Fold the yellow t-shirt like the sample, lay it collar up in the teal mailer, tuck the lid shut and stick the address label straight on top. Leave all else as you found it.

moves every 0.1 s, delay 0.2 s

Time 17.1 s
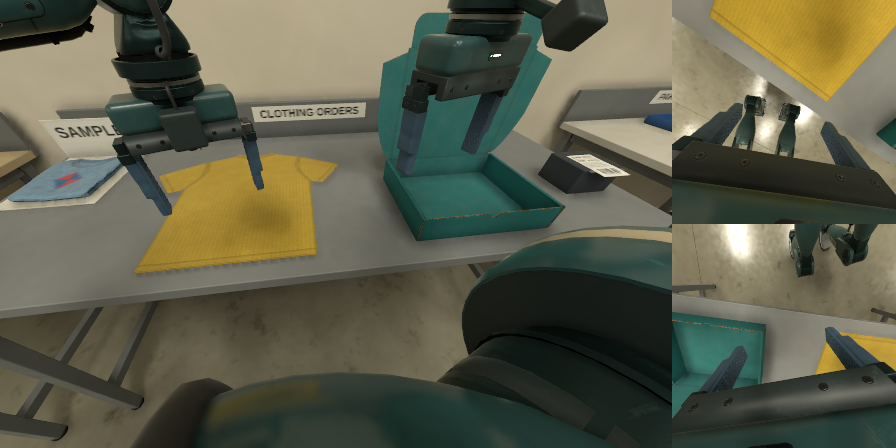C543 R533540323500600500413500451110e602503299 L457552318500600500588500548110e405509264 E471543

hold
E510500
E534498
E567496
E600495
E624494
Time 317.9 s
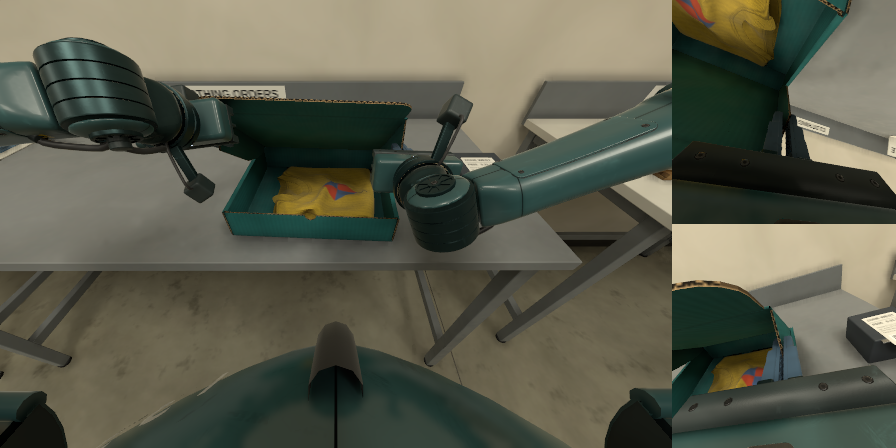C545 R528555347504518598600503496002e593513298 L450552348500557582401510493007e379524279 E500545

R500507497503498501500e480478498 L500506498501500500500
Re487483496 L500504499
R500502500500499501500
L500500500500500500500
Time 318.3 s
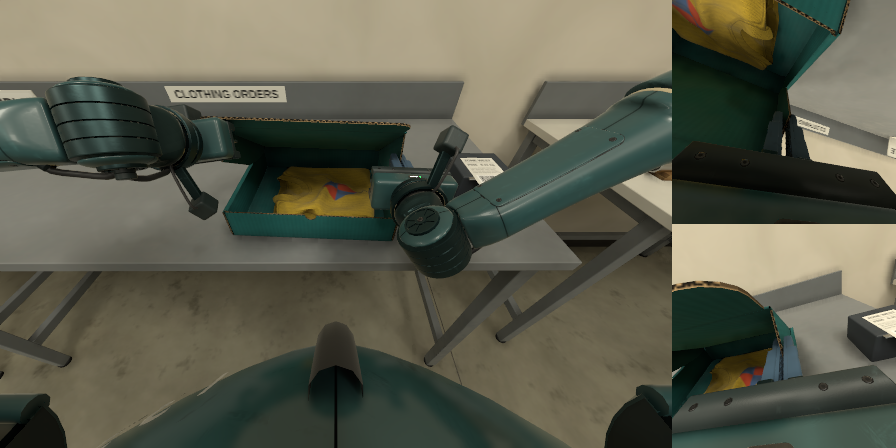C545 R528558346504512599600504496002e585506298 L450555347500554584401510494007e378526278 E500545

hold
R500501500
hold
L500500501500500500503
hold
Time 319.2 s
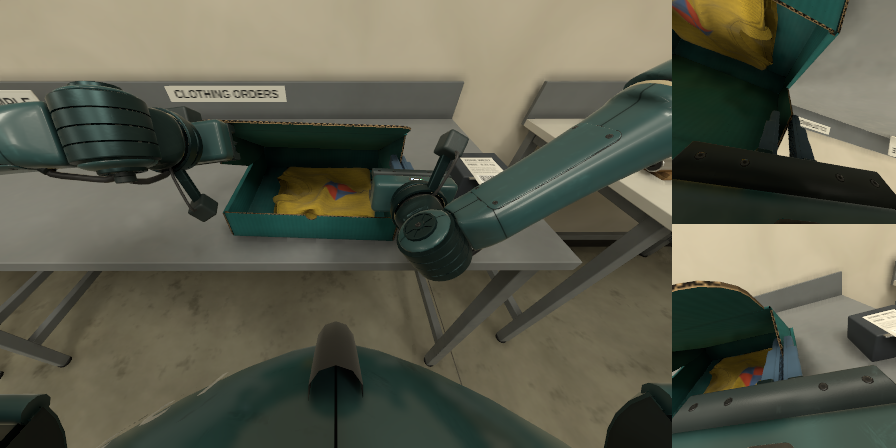C545 R528558346504512599600504496002e584506298 L450555347501554584401510494014e378526278 E500545

L499500500500500500500
hold
L499499500
L499499498
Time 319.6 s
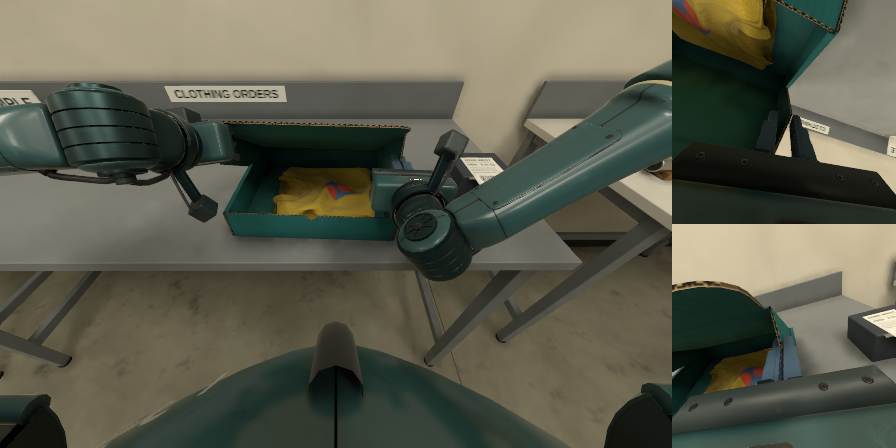C545 R528558346504512599600504496002e584506298 L450556347500554584401510494018e378526278 E500545

L499497496500500500503
L499496493
L499494490
L498493488
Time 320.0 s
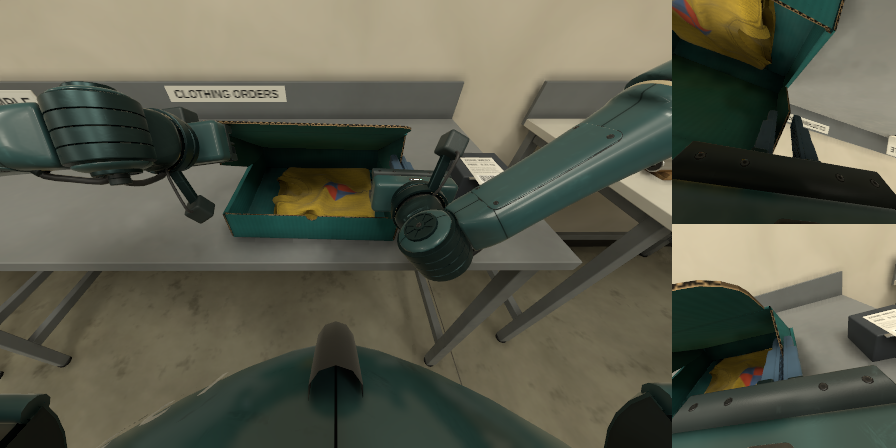C545 R528558346503512599600504496002e585506298 L450555345500554584401510494021e377526277 E500545

L498492487
L498492488
L497493490
L496494493499501500500
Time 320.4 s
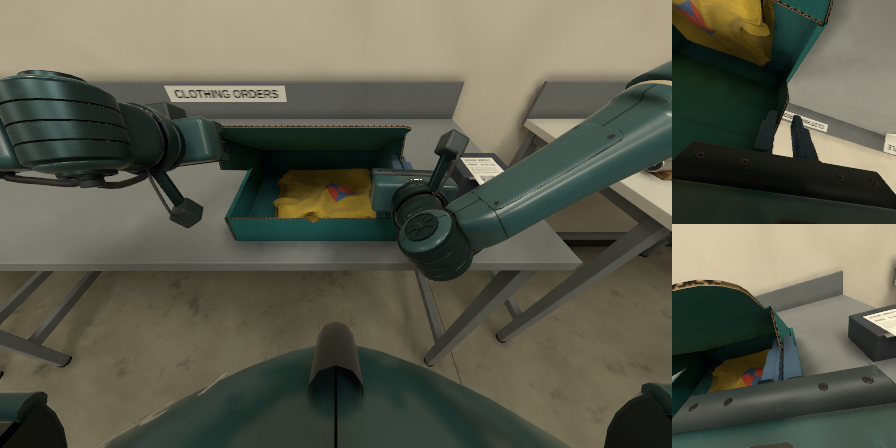C545 R528558346503512599600504497002e585506298 L449551340500554584401510494021e376525274 E500545

L494495496499502501500
L490496498499503502500
L487497499498503503497
L482497500498503503500
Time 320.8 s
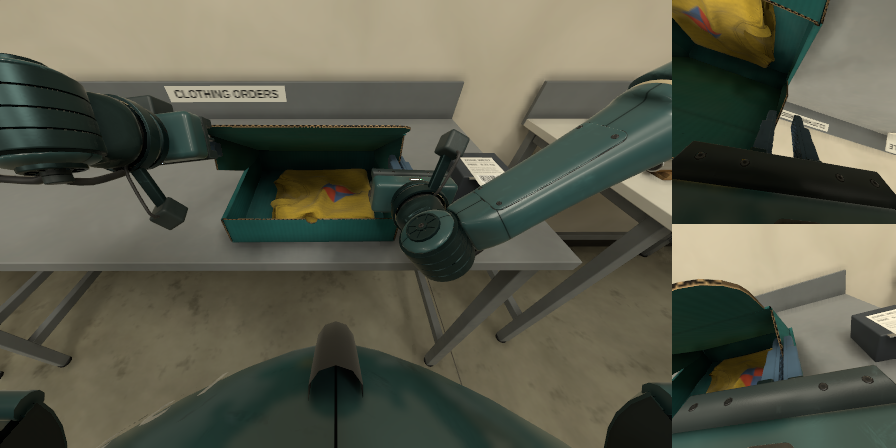C545 R527558346501512599600504499002e585506298 L447550338503555583400509498023e374526270 E500545

L480497500498502503496
L479497500498502503500
L479495501497502504500
L480494502496503505500
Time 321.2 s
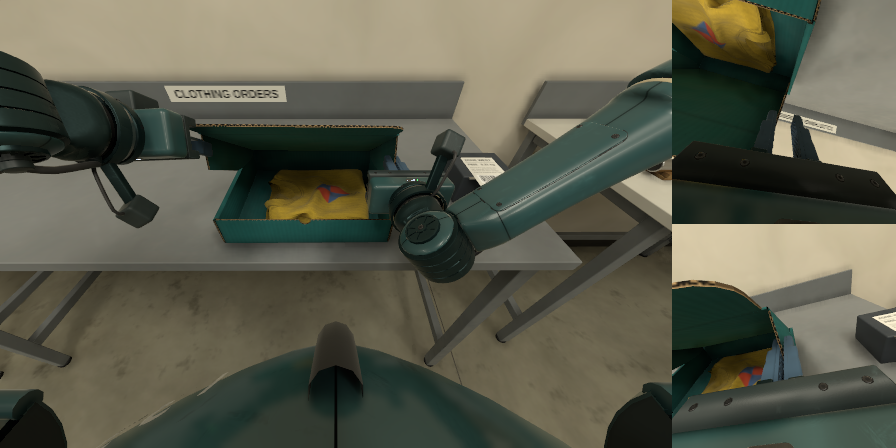C545 R524558345497512599600503502003e584505298 L444549337510558581400506508022e370528264 E500545

L481491503496504507506
L482487506495505508500
L482484508495506508500
L482482510495506509500e501491499
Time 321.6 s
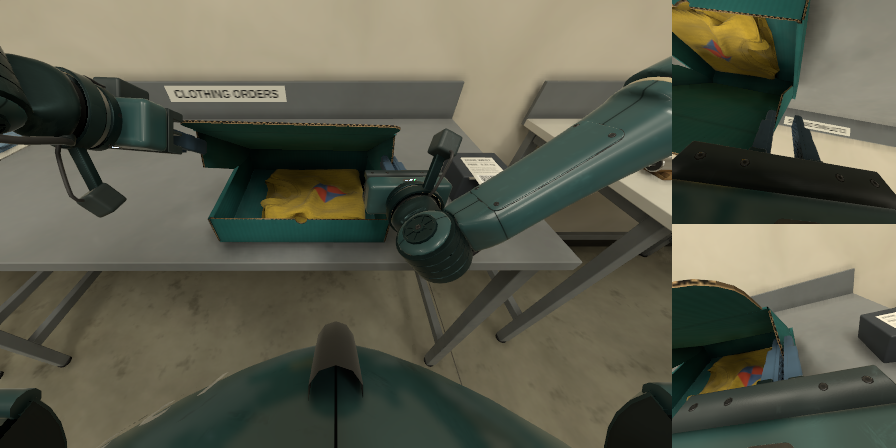C545 R523557345497512599600503503003e584505298 L443546338517564575403499522024e370529261 E500545

L481480511495506509507
R500500500500500500500 L500503498501497498510
L500510494504492495500
hold
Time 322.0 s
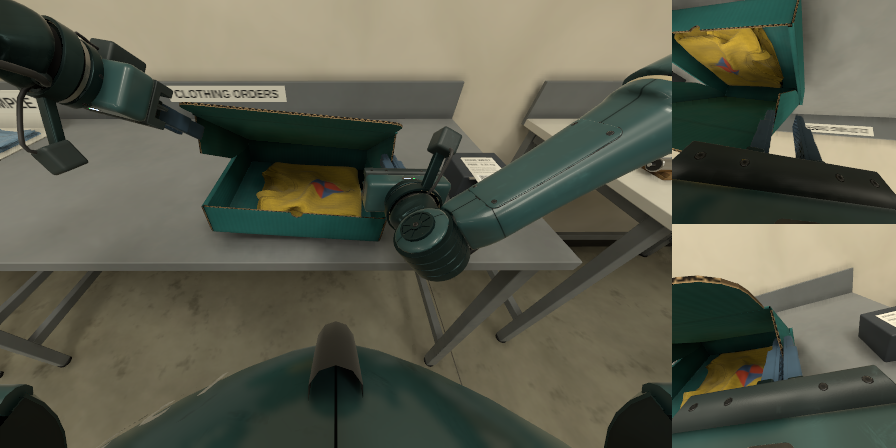C545 R524557346498512599600505501002e584506298 L443543340521569569406496533034e370526262 E500545

hold
L501500501500499501490
hold
hold
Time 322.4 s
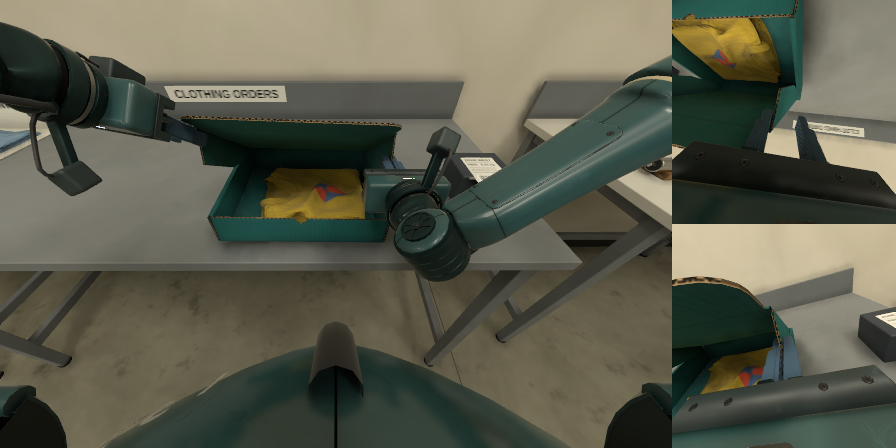C545 R523557345498513599600504502002e584505298 L443544339520567572404497529031e370527262 E500545

hold
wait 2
L499500498500500500510
L500500495
L501499491
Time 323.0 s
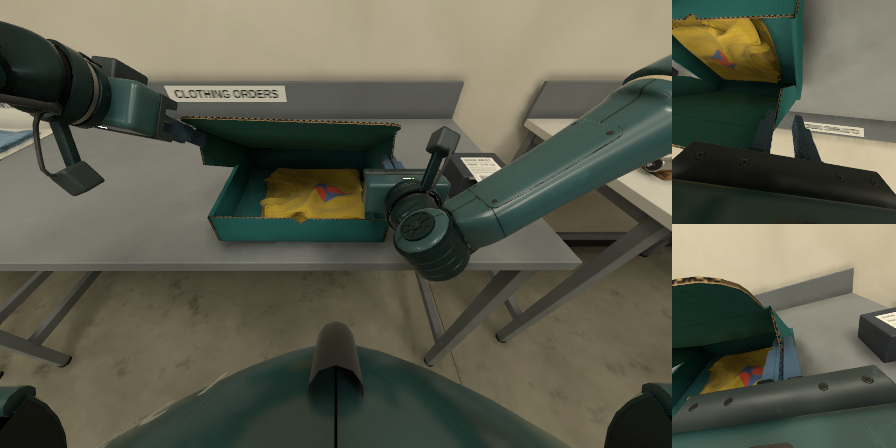C545 R523557345498513599600503502002e583505298 L443544338520567572404497529029e370527262 E500545

L502499489
L500498488
L499497488500500500496
L498495489
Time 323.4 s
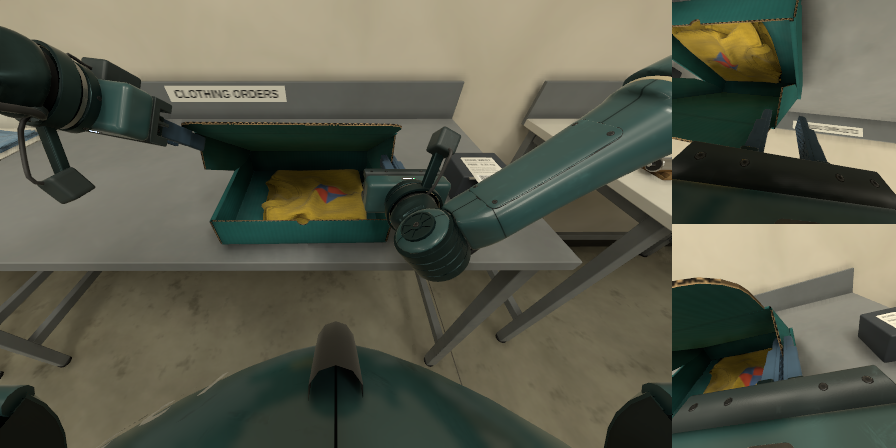C545 R523557345497513599600504502002e584505298 L443544334520567572404497529035e369528260 E500545

L498494490
L497494492
L497495494
hold
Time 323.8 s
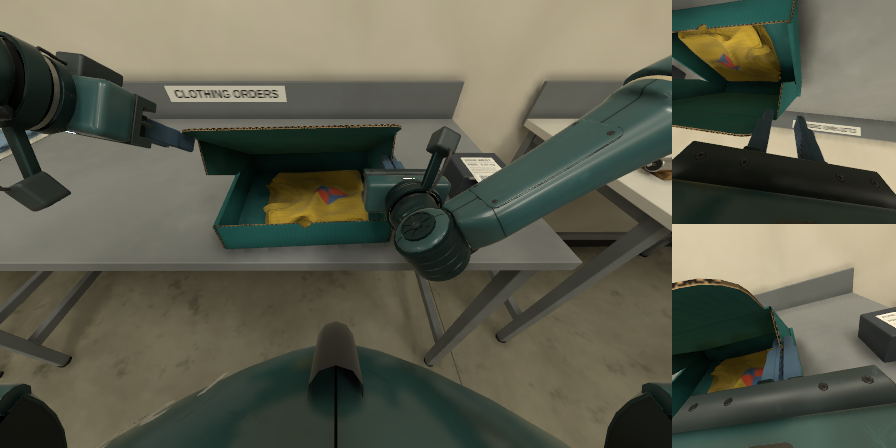C545 R523557345498513599600504502002e584505298 L442542330520566572404497529031e368528257 E500545

L500499499
hold
hold
R501500500 L498500499499501501500
R501500501 L496499498499502501500
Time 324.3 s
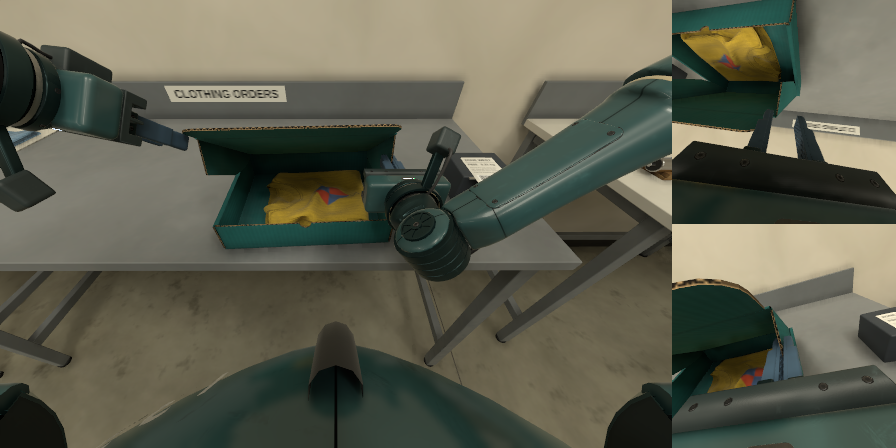C545 R523557345497513599600504502002e584505298 L442541329520566572404497529031e368528256 E500545

R502500502 L495498498499502501500
R502500503e499497499 L495497498499503502500
R502500503 L495497498498503502500
R502500503 L494496498498503502500
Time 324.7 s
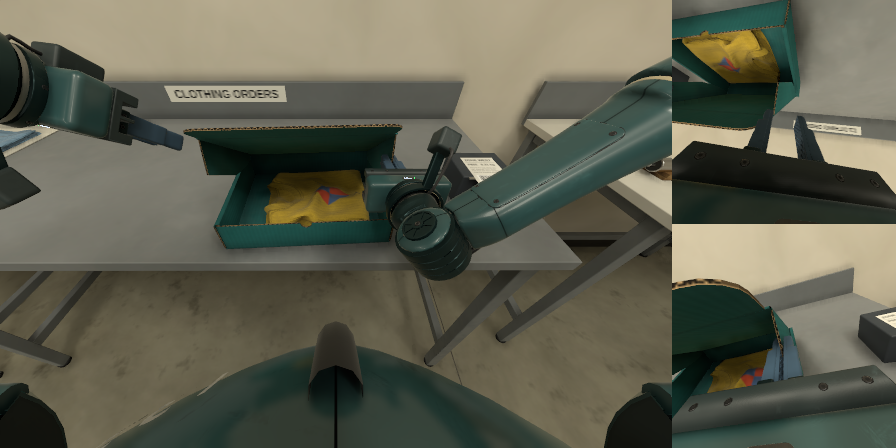C545 R524557346497513599600504502002e584505298 L440540328521568570405496532031e367529255 E500545

R502501503500501500500 L495496499498504502500
R502501504 L497495499498505503500
R502501504e497498499 L499493499497506504500
R503501504500501500500e497497499 L500491500496508505500
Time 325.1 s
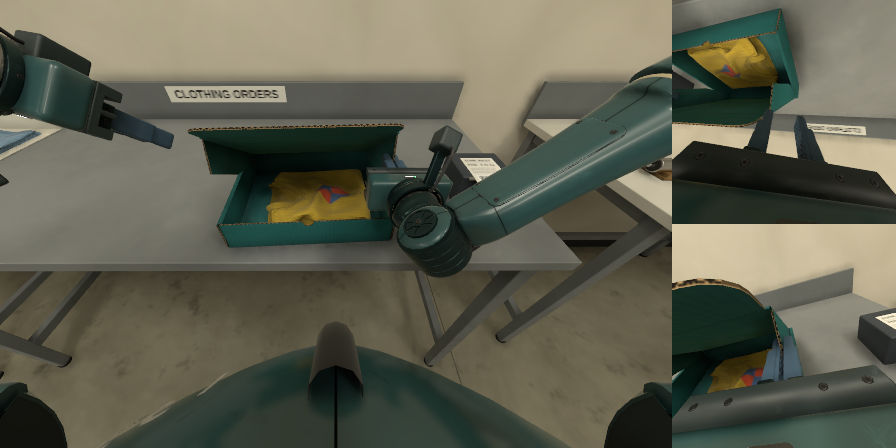C545 R524558347498513599600504502002e584505298 L438539328522571567407494537031e367529254 E500545

R503501503e498498499 L501489501495510506500
R502501503500501500500e499499500 L501488501495511507500
R502501504e499500500 L502486502495511507500
R502501504500501500500e499500500 L502484504494512507503
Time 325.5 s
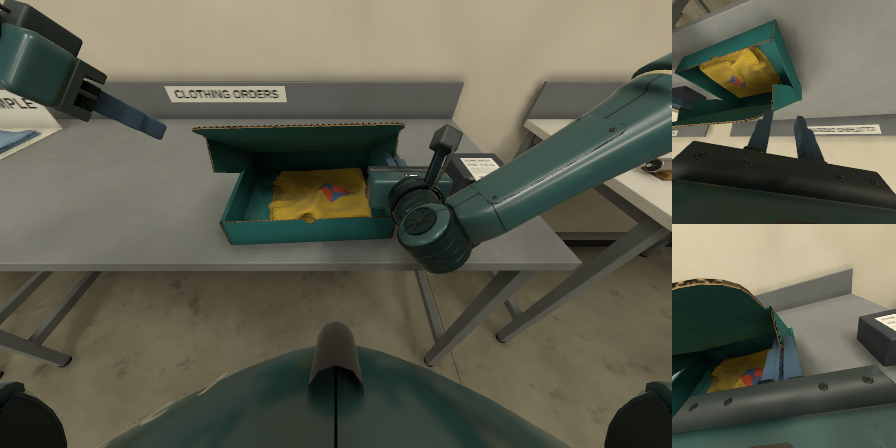C545 R525558348498512599600504501002e584504297 L438534328525577559414489550031e369526258 E500545

R503501504 L502484505494512507500
R502501503500502500500 L502486505494512507500
R502500503 L503489505494512508500
L503491506494513508503
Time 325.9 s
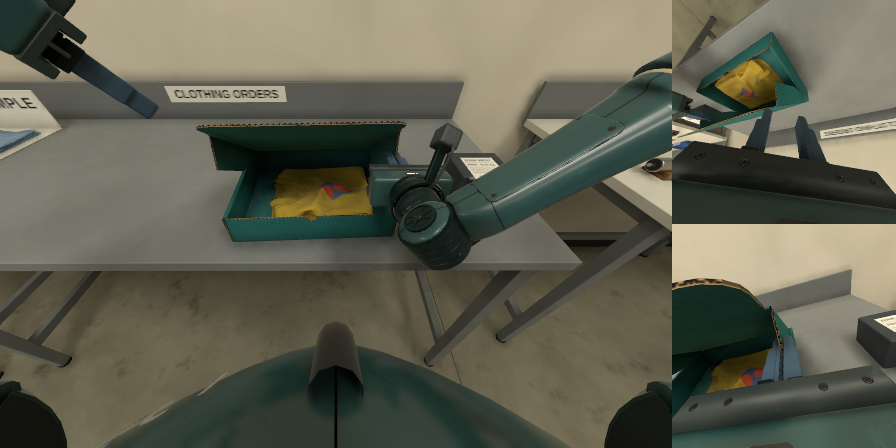C545 R526558350499512599600503500002e584503297 L439528329526584548425486565034e373520264 E500545

R501501502 L507494507494513508500
R501501501 L512496507494513508504
L519497508494513508500
L523497509494514508504
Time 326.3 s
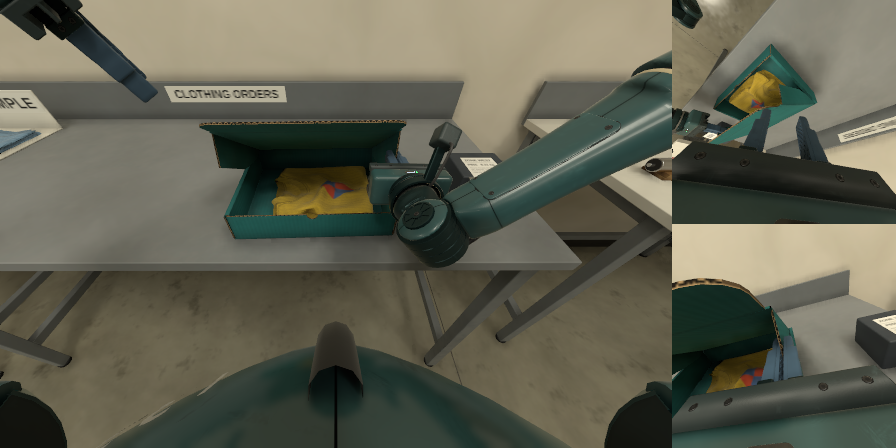C545 R526558350500512599600503500002e584504297 L442525332524590535441484579041e379514272 E500545

L527498510493514508500
L529498510493513509500
L529499510494513508500
L528499510495513508504
